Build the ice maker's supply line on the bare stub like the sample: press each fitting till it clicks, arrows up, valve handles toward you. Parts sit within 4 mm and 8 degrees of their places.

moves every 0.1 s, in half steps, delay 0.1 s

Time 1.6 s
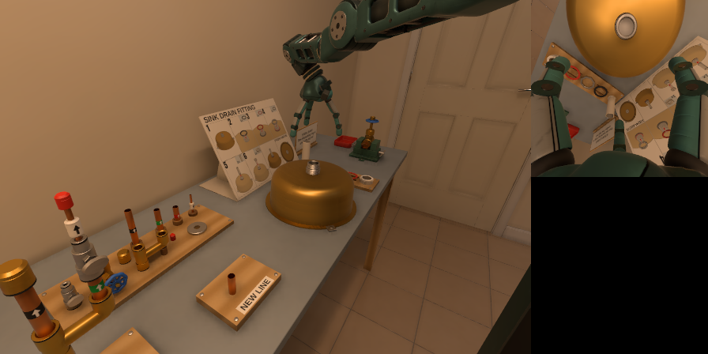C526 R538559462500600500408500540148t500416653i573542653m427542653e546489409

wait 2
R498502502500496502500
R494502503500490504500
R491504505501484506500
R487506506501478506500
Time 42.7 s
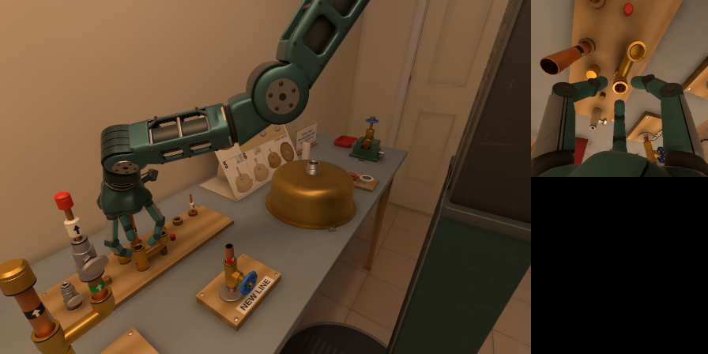C526 R430595364500600500572500430039t500472652i524514653m476514653e504515364

R500516500t500505500i495497500m504497500
R500508500t500505500i495497500m505497500
R500502500t500505500i495497500m505497500
Rt500505500i495497500m505497500
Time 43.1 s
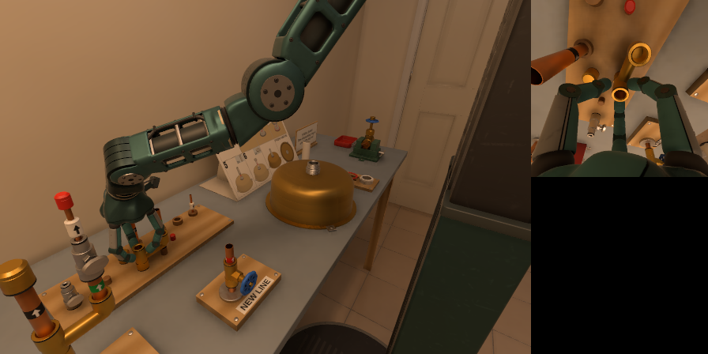C526 R430599363499600501572501430027t500478652i519511653m481511653e502514363

Rt500505500i499499499m501500500
Rt500501500i497498499m502499499
Rt500514493i479488488m520489489
Rt500527483i464479472m535480473
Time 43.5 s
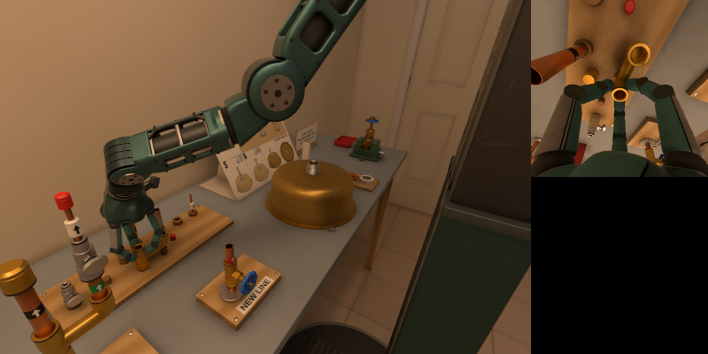C526 R430599363499600501572501430023t500482653i517510653m482510653e502514363

Rt500535475i457475458m543475459
R500496500
R500488500t500533476i458476459m542476460
R500474500
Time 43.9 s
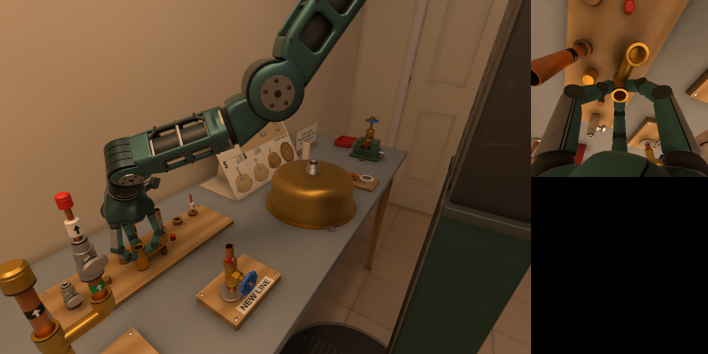C526 R430599363499600501572501430018t500484651i515509652m484509652e502514363

R498464500
R498462500
R500470500
R502480500
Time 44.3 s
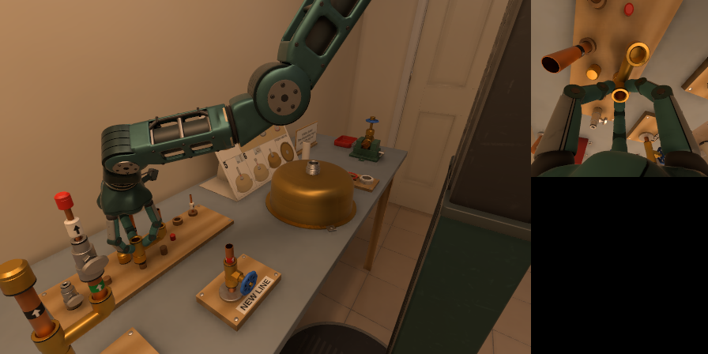C526 R430593363499600500572501430018t500484651i515509652m484509652e505516364

hold
R500498500
hold
B499500500
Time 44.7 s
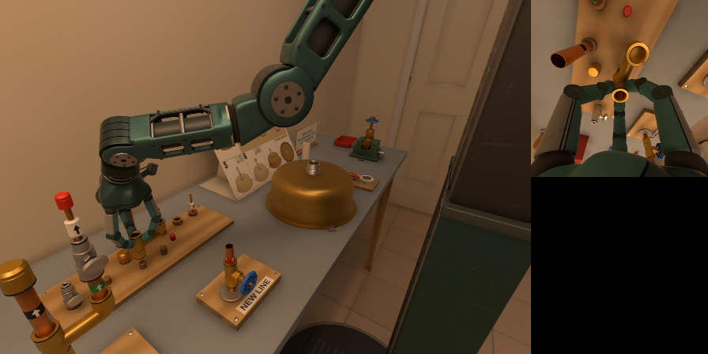C526 R430591363499600500572501430018t500484651i515509652m484509652e506517364

B494500500
B486500500
B484500500
hold
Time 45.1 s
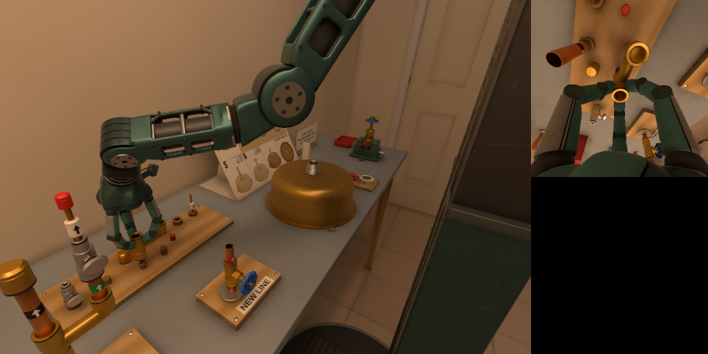C526 R431591362499600500572501430018t500484651i515509652m484509652e508517363

hold
hold
hold
hold
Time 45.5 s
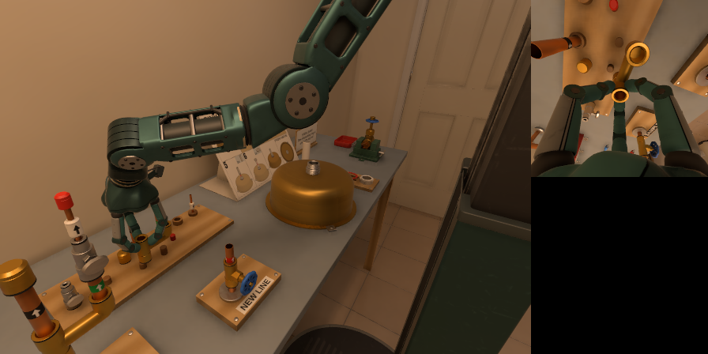C526 R435590360499600501572501430018t500484651i515509652m484509652e510517361

hold
hold
hold
hold
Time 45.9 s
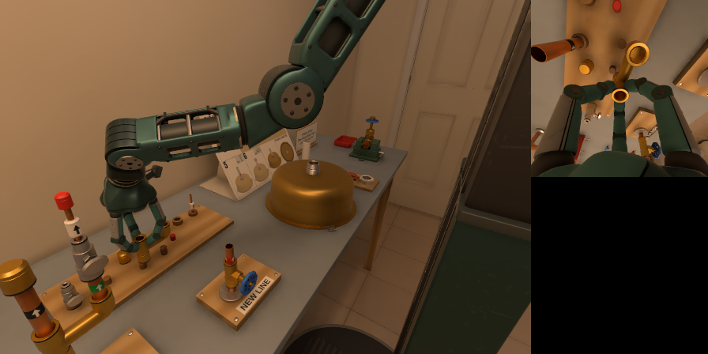C526 R434591361499600500572501430018t500484651i515509652m484509652e510517361

hold
R514490496
R533476490
R555464484
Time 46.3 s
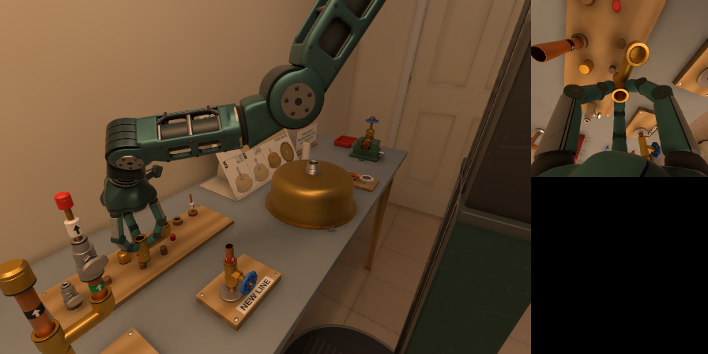C526 R434590361499600500571501430018t500484651i515509652m484509652e511517361

R566454480t500532477i457477459m542477460
R578446477500500498500i457477459m542477460
R582442477i457477459m542477460
R586440474i457477459m542477460
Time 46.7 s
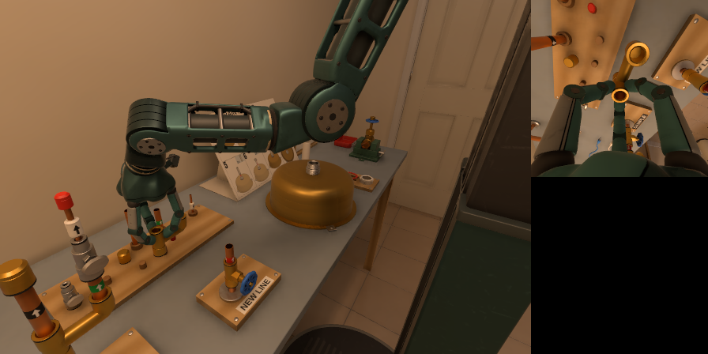C526 R447581357499600501572501430018t500484651i515509652m484509652e524523362

R588440474i457477459m542477460
R589440472i457477459m542477460
R588444474i457477459m542477460
R584452474i457477459m542477460
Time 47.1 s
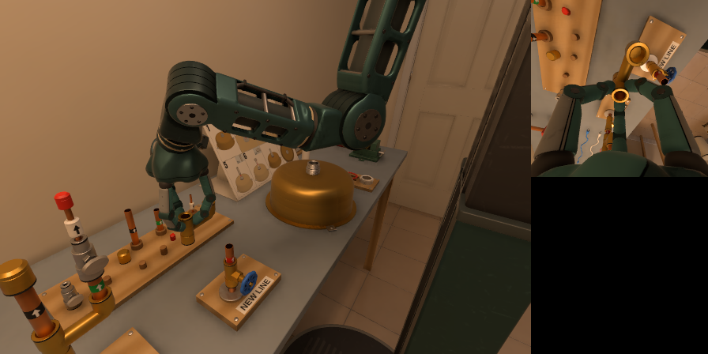C526 R465569351499600500572501430018t500484651i515509652m484509652e538527364

R574464478500500496500i457477459m542477460
R557484484t500532478i457477459m542477460
R535502490i457477459m542477460
R517508494i457477459m542477460
